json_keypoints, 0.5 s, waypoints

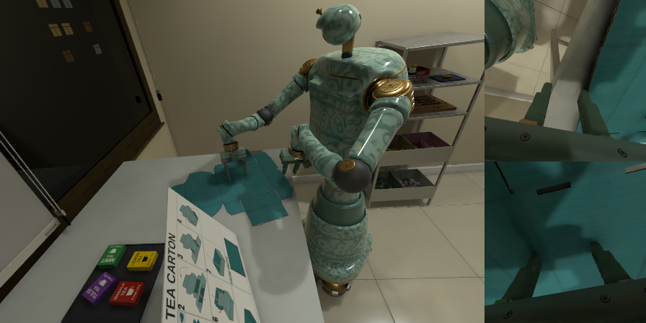R 539 -31 18, 0 32 -95, -100 0 0, 69. L 320 49 24, 11 -28 -95, 98 -14 16, 37. Base. Camera 673 800 631, -16 -82 -54, -95 27 -13
{"right": {"points": [539.3, -69.3, 131.4, 583.5, -30.8, 17.6, 494.3, -31.1, 17.7]}, "left": {"points": [306.8, 82.7, 138.8, 347.9, 44.7, 28.9, 292.1, 52.9, 20.0]}, "base": [0.0, 0.0, 0.000]}

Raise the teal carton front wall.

{"right": {"points": [538.2, -68.9, 125.7, 582.1, -30.3, 11.7, 492.1, -30.9, 12.3]}, "left": {"points": [335.4, 63.3, 167.5, 403.1, 43.6, 66.1, 348.1, 39.4, 47.0]}}
